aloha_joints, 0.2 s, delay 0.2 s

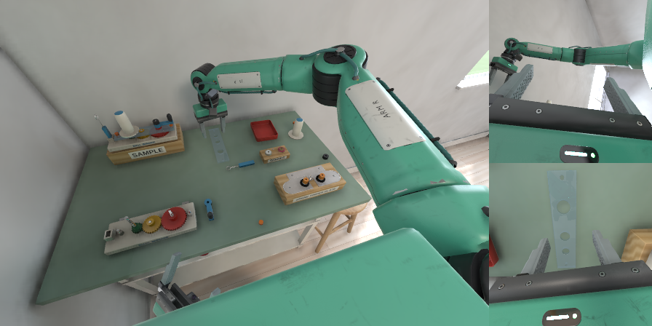R joints 99 15 -111 67 -74 77 39, 715 -76 85, 0 1 -100, -16 99 1, 66. L joints -47 4 -18 127 145 -61 -136, 239 55 97, 48 -52 70, -80 -59 11, 110. Torso joints 577. Base. Head -17 48. Camera 129 -24 546, 64 -19 -75, -29 -96 0
[-0.820, 0.065, -0.307, 2.213, 2.529, -1.063, -2.373, 1.00, 1.732, 0.259, -1.931, 1.163, -1.291, 1.342, 0.685, 0.60, 0.577, 0.000, 0.000, 0.000, -0.296, 0.838]

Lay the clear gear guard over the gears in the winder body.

[-0.821, 0.065, -0.307, 2.213, 2.529, -1.063, -2.373, 1.00, 1.725, 0.259, -1.940, 1.112, -1.286, 1.341, 0.787, 0.63, 0.577, 0.000, 0.000, 0.000, -0.293, 0.839]
